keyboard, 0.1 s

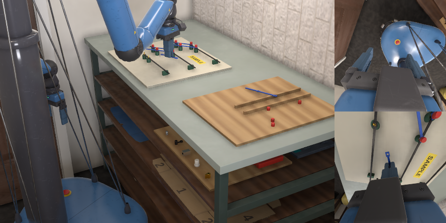R -17 666 1788, 1 100 0, 63 0 78, 4. L -504 912 1722, 0 100 0, 79 0 -62, 94. Base. Camera 1508, -2 46 89, 100 4 0

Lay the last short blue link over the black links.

R> a22 w18 q2 x4
